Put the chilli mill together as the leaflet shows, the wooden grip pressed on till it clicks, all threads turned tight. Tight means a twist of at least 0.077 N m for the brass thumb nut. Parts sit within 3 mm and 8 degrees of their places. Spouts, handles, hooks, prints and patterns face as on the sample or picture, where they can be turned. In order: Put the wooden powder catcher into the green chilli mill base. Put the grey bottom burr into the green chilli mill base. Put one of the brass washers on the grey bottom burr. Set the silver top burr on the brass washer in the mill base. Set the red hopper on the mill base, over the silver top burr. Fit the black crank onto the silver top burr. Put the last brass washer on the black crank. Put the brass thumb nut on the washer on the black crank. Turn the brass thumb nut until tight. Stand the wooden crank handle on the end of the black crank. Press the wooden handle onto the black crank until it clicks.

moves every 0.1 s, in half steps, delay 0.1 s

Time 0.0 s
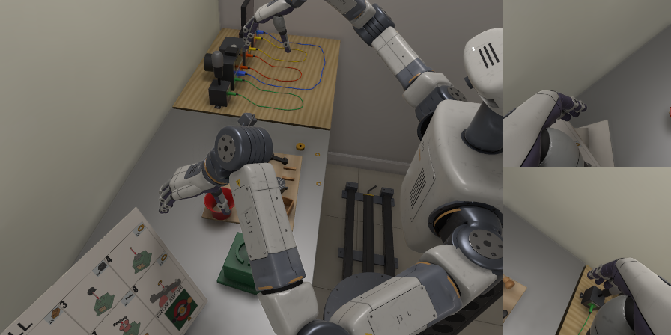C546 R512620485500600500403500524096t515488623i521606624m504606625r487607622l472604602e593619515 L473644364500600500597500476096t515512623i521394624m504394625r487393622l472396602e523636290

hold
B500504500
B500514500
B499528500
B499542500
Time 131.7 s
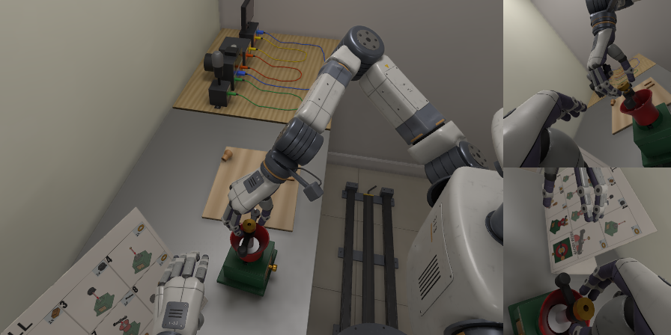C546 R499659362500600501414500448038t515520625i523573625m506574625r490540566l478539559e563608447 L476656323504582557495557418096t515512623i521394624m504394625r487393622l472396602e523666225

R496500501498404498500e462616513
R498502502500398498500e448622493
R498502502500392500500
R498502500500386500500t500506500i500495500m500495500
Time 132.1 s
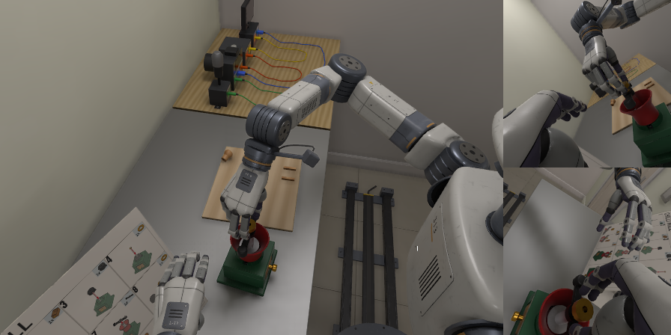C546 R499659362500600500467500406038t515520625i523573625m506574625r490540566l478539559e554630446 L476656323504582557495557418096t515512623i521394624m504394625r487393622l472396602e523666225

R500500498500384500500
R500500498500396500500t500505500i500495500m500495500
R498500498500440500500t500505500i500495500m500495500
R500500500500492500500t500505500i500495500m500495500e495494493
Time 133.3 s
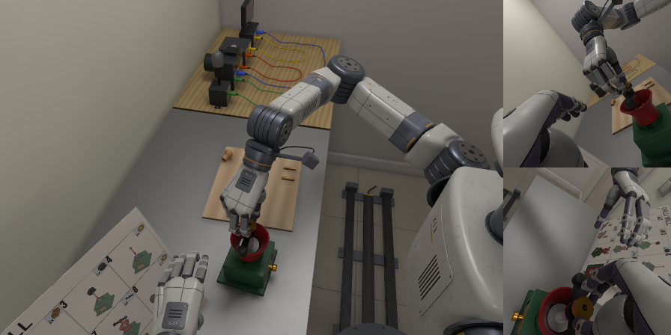C546 R499659362501600501439501421020t514530624i524565625m506564625r490540563l479539557e559622449 L476656323504582557495557418096t515512623i521394624m504394625r487393622l472396602e523666225

R502500498500598500500t504521493r500500497l500500498e495434468
R502500498500606500500
R502500498500610502500r500500497l500501498
R499500496502612502500
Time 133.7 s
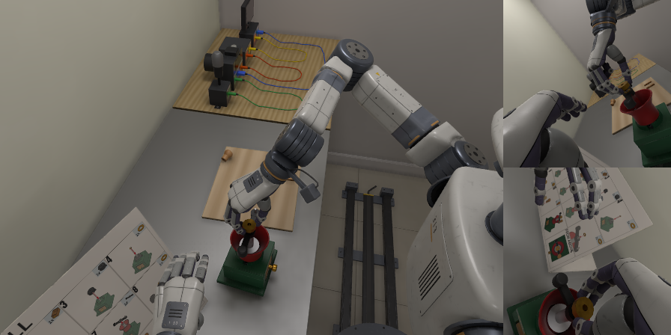C546 R499659362501600499401501488020t514529624i524565626m506564625r491540559l479539554e556608441 L476656323504582557495557418096t515512623i521394624m504394625r487393622l472396602e523666225

R499500496502616500500r499501498l500501498e454438398
R497500496502616500500e459442391
R498500498502616502500
R498500498502616500500t504521493r500502499l500501499e466468396
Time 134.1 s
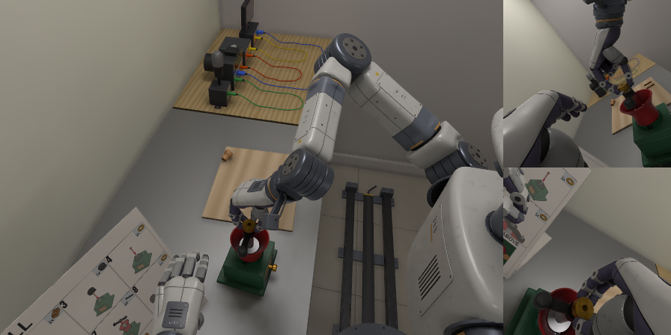C546 R499659362501600499417501556020t514529624i524565626m506564625r490540557l479541552e550599426 L476656323504582557495557418096t515512623i521394624m504394625r487393622l472396602e523666225

R498500498502618500500e481458390
R498500498502616500500e496452389
R498500498502616500500t503513497i499493498m500494498e499466399
R496500499502616500500t500502500i500499500m500499500r500499500
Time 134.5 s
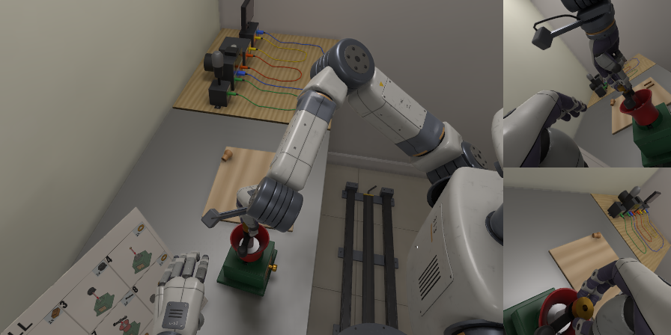C546 R499659362500600500484500599020t514529624i524565626m506564625r490542556l478542551e545592405 L476656323504582557495557418096t515512623i521394624m504394625r487393622l472396602e523666225

R496500501502598500500t500498500i500502500m500502500e472530468
R498500500500556500500t500496500i500503500m500503500
Rt501492499i500507499m500507499r500500502l500499501
Rt501492500m500508500r500499504l500498504
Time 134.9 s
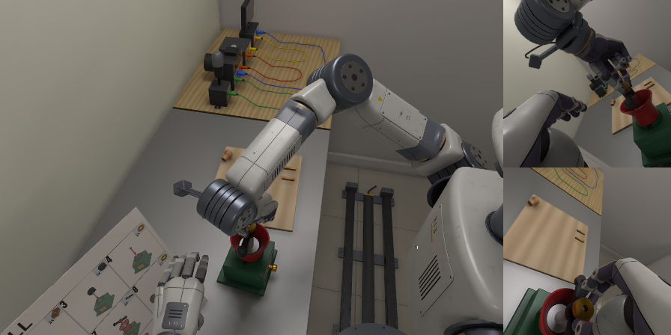C546 R499659362500600500548500588027t514526624i524568626m506567625r490541556l478542551e542594396 L476657323504582557495557418096t515512623i521394624m504394625r487393622l472396602e523666225

Rt501495500m500506500l500499503
R500500500500498500500t500499500m500502500r500500506l501498503
R498502500500464500500l501499504e514480500
R500500500500420500500r500500504l501499504e530462509
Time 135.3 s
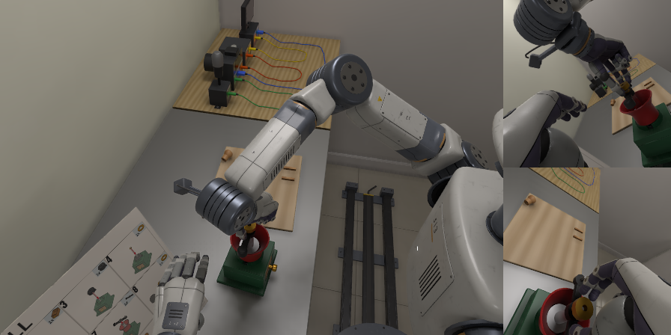C546 R499659362500600500546500589039t515520624i524574625m506574625r490540562l478539556e542593396 L476656323504582557495557418096t515512623i521394624m504394625r487393622l472396602e523666225

R502498500500392500500
R504498501500386500500r500500502
R500500502500386500500l500500501
R500500502500386500500
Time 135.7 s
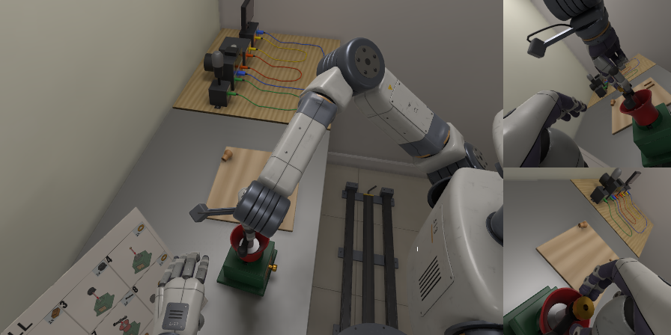C546 R499659362500600500483500599038t515520624i524574625m506574625r490540565l479539559e547588402 L477656322504582557495557418096t515512623i521394624m504394625r487393622l472396602e523666225

R500500500498386500500
R502500500498386500500e538520605
R502500502500386500500
R500500502500386500500e540546607
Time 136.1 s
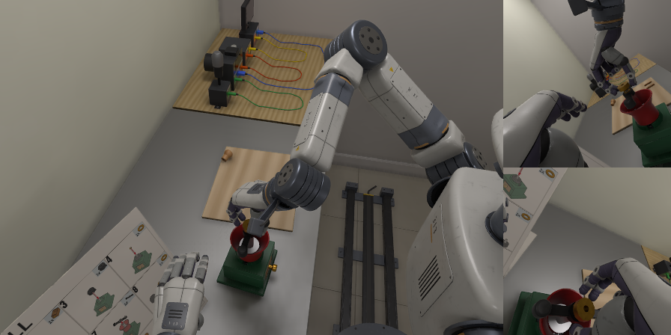C546 R499659362500600500416500555038t515520624i524574625m506574625r490540566l479539560e554589421 L476656323504582557495557418096t515512623i521394624m504394625r487393622l472396602e523666225

R498500502498388500500
R498500502498394500500
R498502502498398500500e523562567
R498502502500404498500
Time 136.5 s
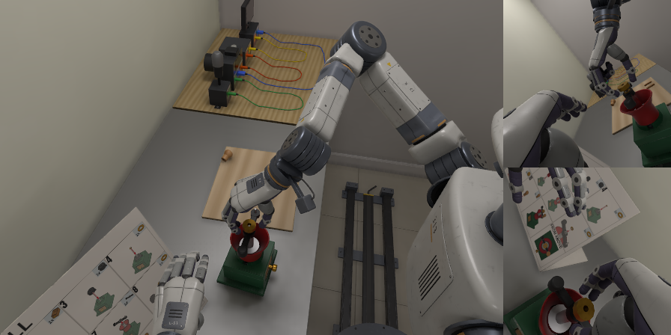C546 R500659362500600501405500470038t515520624i524574625m506574625r490540566l479539560e563603444 L476656323504582557495557418096t515512623i521394624m504394625r487393622l472396602e523666225

R498500500500408498500e492578536
R498500500498406498500e469612523
R496502503498404500500e454628506
R497502505500398500500
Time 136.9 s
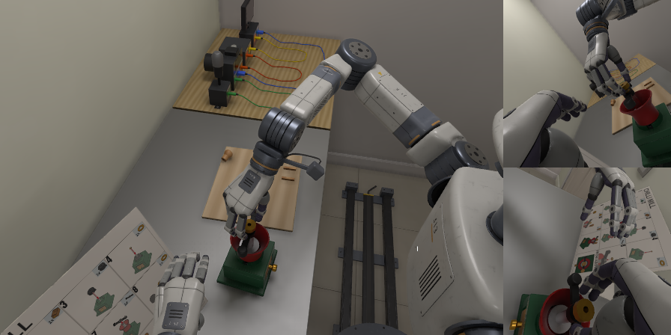C546 R499659362500600501437501423038t515520624i524574625m506574625r490540566l479539560e560616448 L476656323504582557495557418096t515512623i521394624m504394625r487393622l472396602e523666225

R498502500500390500500t500501500i499499500m501498500
R500500498500386500500t500504500i499496500m501495500
R499500496500386500500
R498500498500416500500t500504500i500497500m500495500
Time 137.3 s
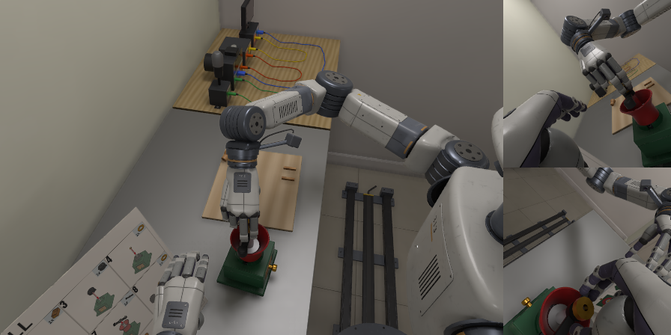C546 R499659362500600500516500401033t515522624i523571625m507571625r490540566l479539560e546633438 L476656323504582557495557418096t515512623i521394624m504394625r487393622l472396602e523666225

Rt500503500i500497500m500495500
R500500502502524500500t500503500i500497500m500495500
R502500502502576500500t500503500i500497500m500495500e546488557
R503500504500606502500t500503500i500497500m500495500
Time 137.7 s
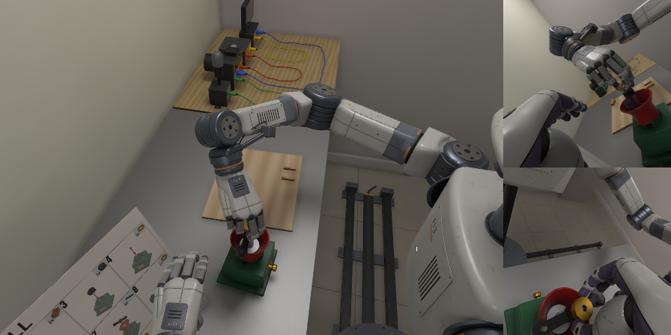C546 R499659362500600500536500407026t515526624i523568625m507565625r490540566l479539560e544634435 L476657323504582557495557418096t515512623i521394624m504394625r487393622l472396602e523666225

R502500502500614502500t500499500i500497500m500500499
R502500500500612500500t501501500i500501500m500498499e559448549
R502500500498604500500t501509498i500497499m499494497r500500498l500501499
R502500500498598502500t502518495i499494498m499490496r500500497l501500497e535434512
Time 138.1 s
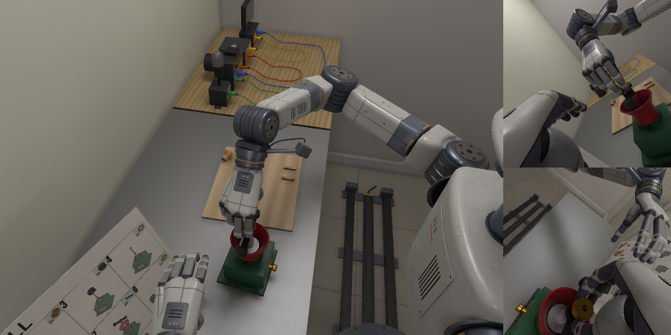C546 R499659362500600501462501408025t514526624i524566625m507565625r490540566l479539560e555628447 L476656323504582557495557418096t515512623i521394624m504394625r487393622l472396602e523666225

R502500500500598502500t502521494i499491498m499488496l501500497
R502500498500598500500t502519494i499491498r500500497l501501497
R501500496500602500500r500500497l501500497
R501500496500608500500r500500497l500500498e470438442
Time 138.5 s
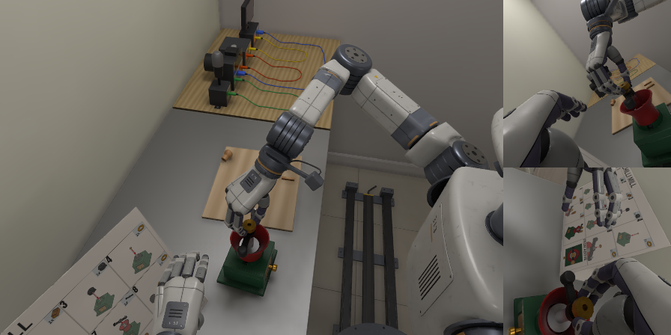C546 R499659362501600500408501461020t515529624i524566625m506564625r490540562l479540556e559613445 L476656323504582557495557418096t515512623i521394624m504394625r487393622l472396602e523666225

R499500496502612502500r500500497l500500498
R499500496502614502500e456438406
R499500496502616502500r500501497l500501498e458438394
R499500496502616500500
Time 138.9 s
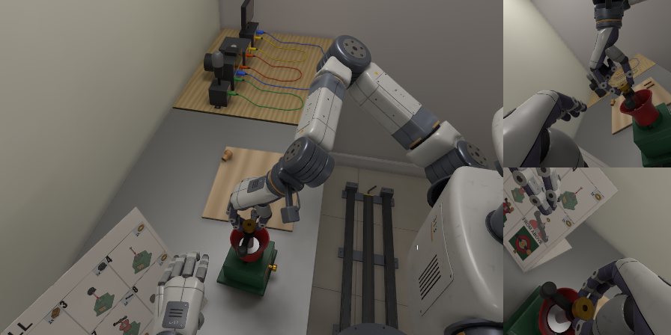C546 R499659362500600499404500528020t514529624i524565625m506564625r491540559l479540554e552604434 L476656323504582557495557418096t515512623i521394624m504394625r487393622l472396602e523666225

R497500496502618500500e460470395
R498500498502616500500r499501499l500501499e474464395
R498500498502616500500e490454392
R498500498502616500500t502516495i499493498m500491496e500454392
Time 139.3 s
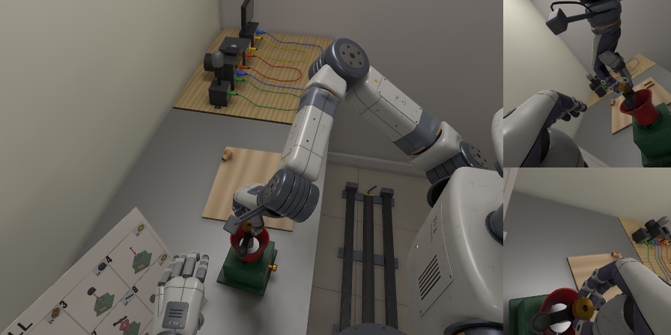C546 R499659362500600499464501593020t514529624i524565625m506563625r490541557l479541552e545593407 L476656323504582557495557418096t515512623i521394624m504394625r487393622l472396602e523666225

R498500498502616500500t501507498i499497499m500496498e495478410
R496500499502614502500t500499500i500501500m500501500r501499500l500499501e477520449
R496500501500580500500t500497500i500503500m500503500
R498500500500536500500t500495500i500504500m500504500
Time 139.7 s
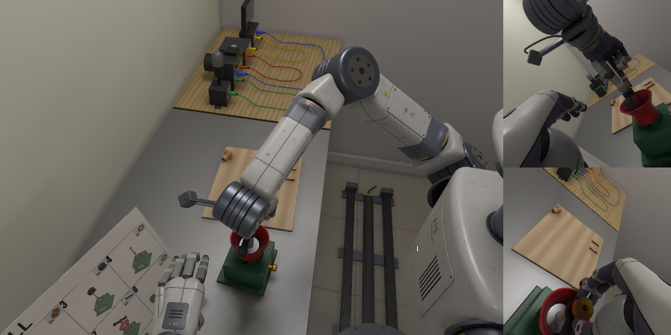C546 R499659362500600500533500594023t514528624i524567625m506565626r490541557l478541552e543592396 L476656323504582557495557418096t515512623i521394624m504394625r487393622l472396602e523666225

Rt501492500i500507500m500509500r500500503l501499502
Ri500504500r500499504l501499504
R500500500500500500500t501497500i500502500m500504499l500499503
R498500500500486500500r499500505
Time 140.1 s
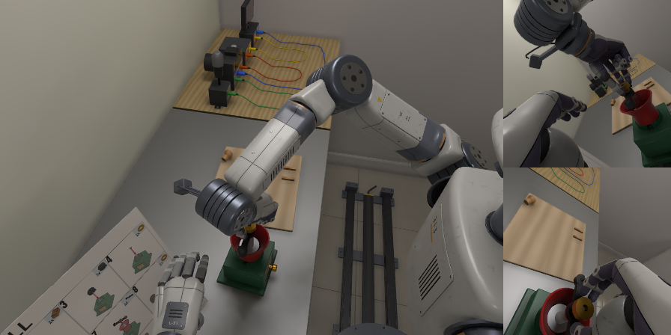C546 R499659362500600500548500588038t515520624i524573625m506574626r491540560l479539555e542594395 L476656323504582557495557418096t515512623i521394624m504394625r487393622l472396602e523666225

R500500502500448500500m500499500l500500502e521470503
R502500502500412500500r499501503
R504498499500396500500r500500502e535464537
R502498500500394500500l501500502
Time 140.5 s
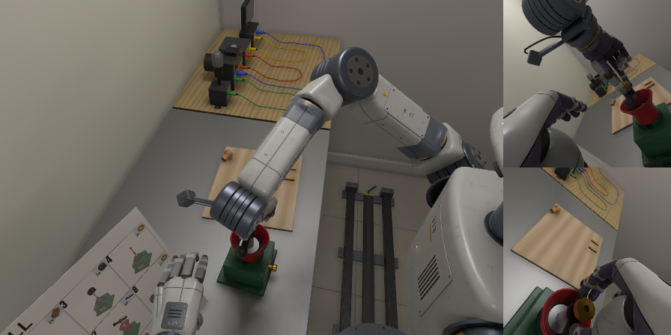C546 R499660362500600500507500600038t515520624i524573625m506573625r490541565l478539557e546588399 L476656323504582557495557418096t515512623i521394624m504394625r487393622l472396602e523666225

R500500502500396500500
R500500502500396500500l500500502
R500500502500396500500
R502498502498398500500
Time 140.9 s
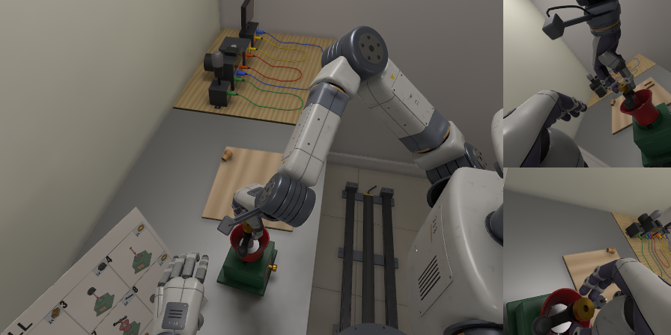C546 R499660362500600500444500583038t515520624i524573625m506573625r490540566l479539559e551587410 L476656323504582557495557418096t515512623i521394624m504394625r487393622l472396602e523666225

R502500502498396500500
R500502502500394500500e535542600
R498502502500396500500
R500500502500398498500
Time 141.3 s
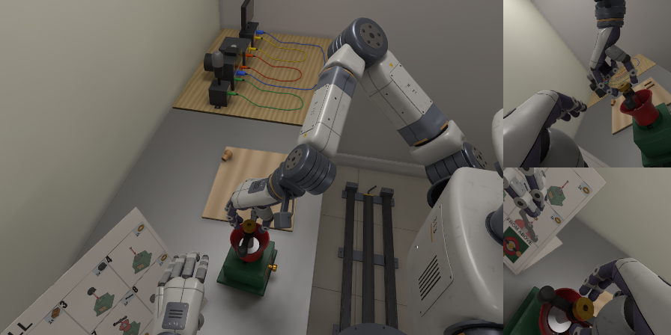C546 R499659362500600501401500514038t515520624i524573625m506573625r490540566l478539560e559595435 L476656323504582557495557418096t515512623i521394624m504394625r487393622l472396602e523666225

R500500502498400498500e526560571
R498500502498404500500
R496502501498406500500
R496502501500408500500e478596526
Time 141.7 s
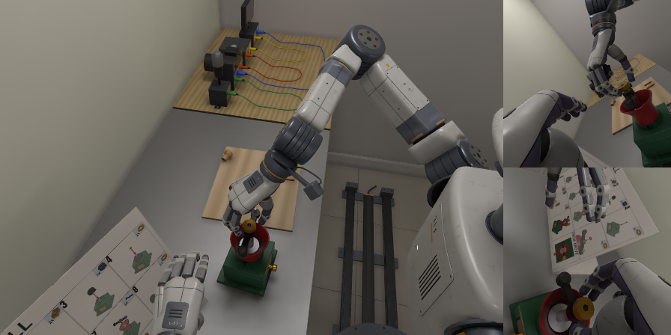C546 R500659362500600501411500454038t515520624i524573625m506573625r490540566l478539560e563605445 L476656323504582557495557418096t515512623i521394624m504394625r487393622l472396602e523666225

R496500501500404498500e462618515
R498502502500398498500
R498502502498394500500
R500500498498392500500t500503500i500497500m501496500
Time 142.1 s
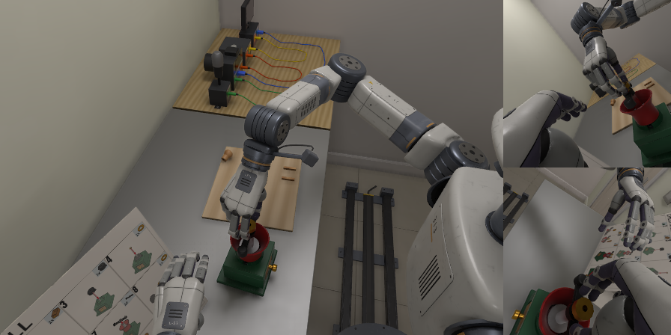C546 R499659363500600500469501405038t515520624i524573625m506573625r490540566l478539560e554627446 L476656323504582557495557418096t515512623i521394624m504394625r487393622l472396602e523666225

R500500498500396500500t500504500i500496500m501495500
R498500498500398500500i500496500m500495500e439514429
R498500498500428500500t500503500i500496500m500495500
Rt500503500i500496500m500495500
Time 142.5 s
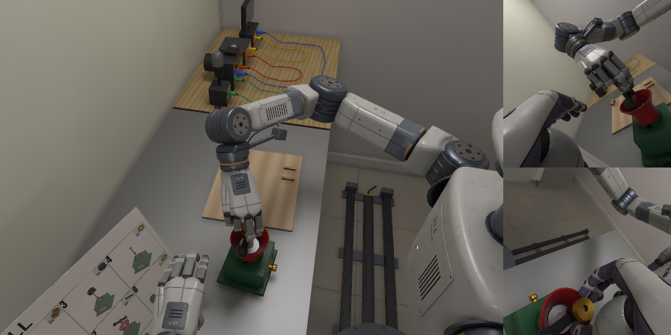C546 R499659362500600499539499408029t515524624i524569625m506568625r490540566l478539560e543632434 L476657323504582557495557418096t515512623i521394624m504394625r487393622l472396602e523666225

R502500502502526502500i500496500m500495500
R503502504502574502500t500503500i500496500m500495500
R503502504502600500500t500499500i500501500m500499499e560478569
R500502502500606500500t501505499i499497499m500496498l501500499
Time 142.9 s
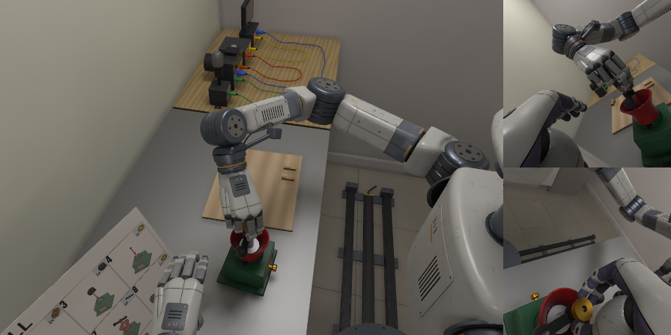C546 R499659362500600500515500401024t514526624i524565625m507564626r490540566l478539560e549630442 L476656323504582557495557418096t515512623i521394624m504394625r487393622l472396602e523666225

R500500502500606502500t502514497i499493498m499492496r500500497l501500497
R502500502500602502500t502520494i499490497m499489495
R502500502498600502500r500500497l501500497e539440518
R502500500498598500500i498489497m500488496r500500497l501500497
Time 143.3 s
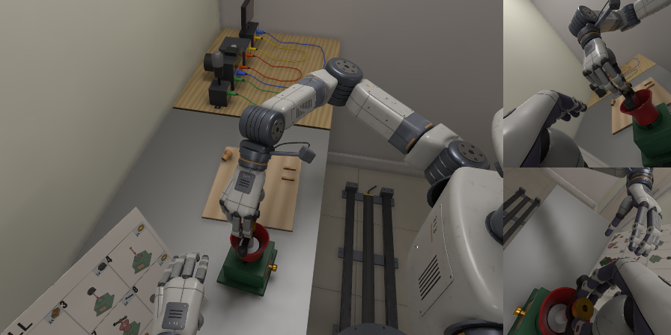C546 R499659362500600501452501412021t515528624i524565625m506564625r490540563l479539557e557624448 L476656323504582557495557418096t515512623i521394624m504394625r487393622l472396602e523666225

R502500500500598500500
R502500498500600500500r500500497l500500498
R502500498500602502500i499489497r500501497l500500498
R502500498502604502500e468438432
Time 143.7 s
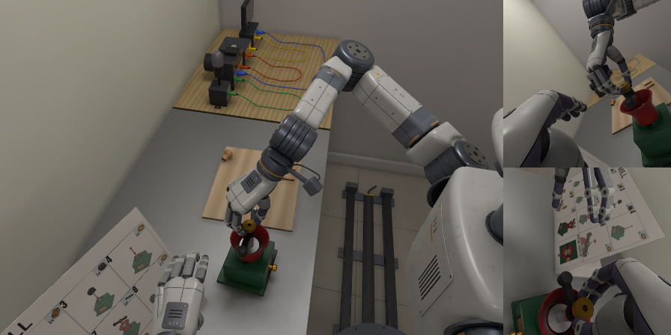C546 R499659362501600500404501471021t515528624i523565625m506564625r490540560l479539554e558609444 L476657323504582557495557418096t515512623i521394624m504394625r487393622l472396602e523666225

R502500498502606502500t502518495r500501498l500501498
R502500498502608502500e458446408
R500500498500608500500
R500500498502606500500t502519494r499501499l500501499e459470403
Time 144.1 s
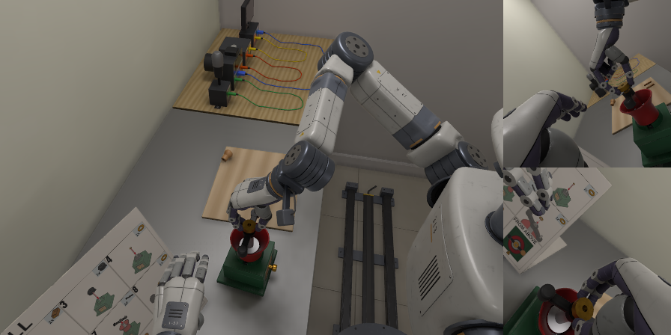C546 R499660362500600500406500535021t515528624i524564625m506563625r490541558l479540552e552601431 L476656323504582557495557418096t515512623i521394624m504394625r487393622l472396602e523666225

R500500498502606500500
R499502496502608500500e475468401
R499502496502606500500m499490496r500501499l500501499e491454398
R500500498502606502500e501454398
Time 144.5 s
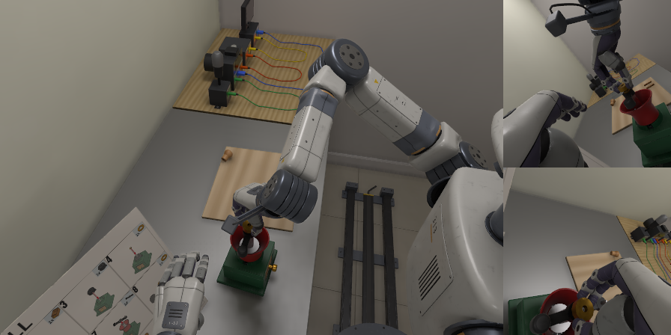C546 R499660362501600500464501593021t514528624i524564625m506563625r490542557l478541551e545593407 L476656323504582557495557418096t515512623i521394624m504394625r487393622l472396602e523666225

R498500498502606502500t501511498i499495499m500494498e496478416
R498500498500608502500t500501500i500499500m501499500r500499501l500499501
R498500498500588500500t500498500i500502500m501502500e474532478
R498502500500548500500t500496500i500503500m500503500
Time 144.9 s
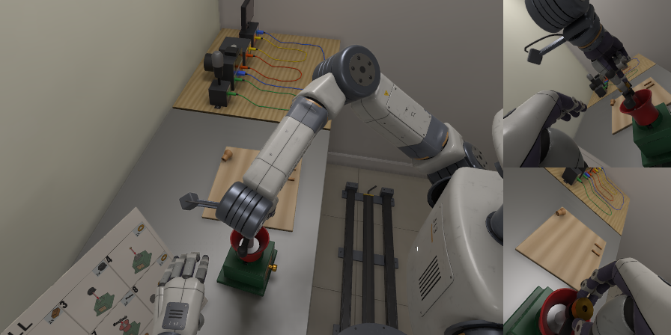C546 R499659362500600500537500593023t514527624i524566626m507565626r490542556l478541551e542593396 L476656323504582557495557418096t515512623i521394624m504394625r487393622l472396602e523666225

R498502500t500492500i500507500m500509499r500500502l501500501
Rt501492500m499509499r500499504l501500502
Rt501496500m500506499l501499505
R500500500500494500500m500501500r500499506l500499504
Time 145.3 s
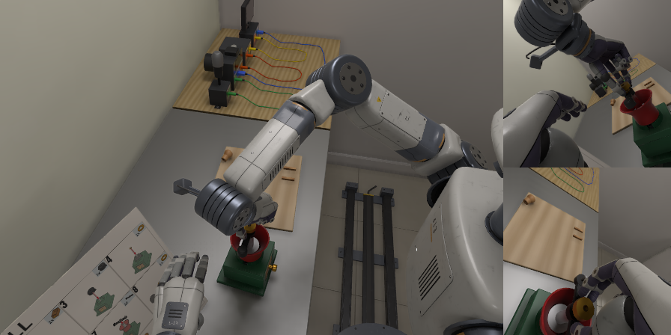C546 R499660362500600500548500587038t515519624i524572626m506574625r490541560l478541553e542594396 L476656323504582557495557418096t515512623i521394624m504394625r487393622l472396602e523666225

R500500500500462500500e514478500
R500500500500422500500r500501503l500500502e530460509
R502498502500400500500t500501500r500500502
R502498502500394500500l500500502e533470549
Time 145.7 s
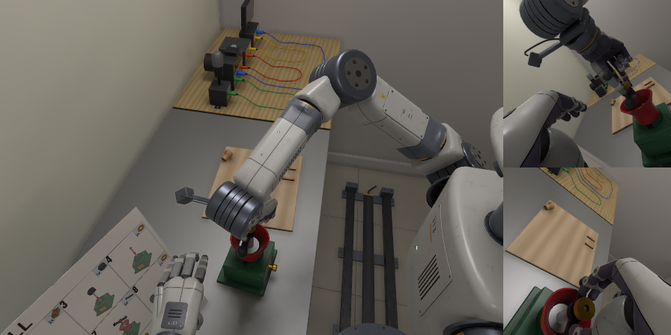C546 R499660362500600500524500597039t515519624i524573626m506574625r490540564l478540557e544590396 L476657323504582557495557418096t515512623i521394624m504394625r487393622l472396602e523666225

R500500502500392500500r500500501e528488568
R500500502500392500500
R502500500500394500500l501500501
R502500500498394500500
